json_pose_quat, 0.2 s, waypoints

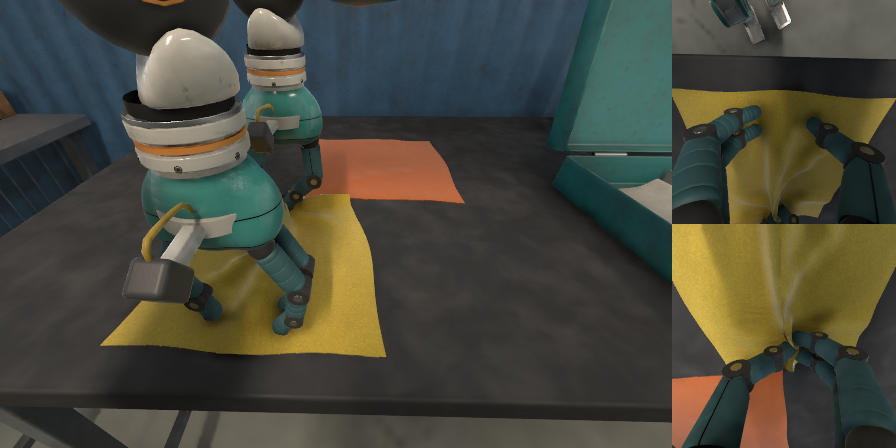R 507 -124 25, 1 0 -100, 50 87 0, 0, tips 0 4 141, 12 16 144, -12 19 145. L 364 -33 18, 0 0 -100, 48 88 0, 49, tips 0 34 145, 12 -33 146, -12 -33 146. Base. Head -26 37. Camera 186 -38 235, 72 -35 -61, -43 -90 0
{"right": {"position": [0.507, -0.124, 0.025], "rotation": [0.003, 0.258, 0.966, 0.000], "gripper": 0.000, "thumb": [0.000, 0.004, 0.141], "index": [0.012, 0.016, 0.144], "middle": [-0.012, 0.019, 0.145]}, "left": {"position": [0.364, -0.033, 0.018], "rotation": [0.001, -0.247, -0.969, -0.001], "gripper": 0.049, "thumb": [0.000, 0.034, 0.145], "index": [0.012, -0.033, 0.146], "middle": [-0.012, -0.033, 0.146]}, "base": [0.000, 0.000, 0.000], "head": [-0.449, 0.650]}

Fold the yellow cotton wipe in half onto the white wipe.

{"right": {"thumb": [0.000, 0.024, 0.126], "index": [0.012, -0.001, 0.137], "middle": [-0.012, -0.003, 0.136]}, "left": {"position": [0.364, -0.033, 0.015], "gripper": 0.050, "middle": [-0.012, -0.032, 0.146]}}
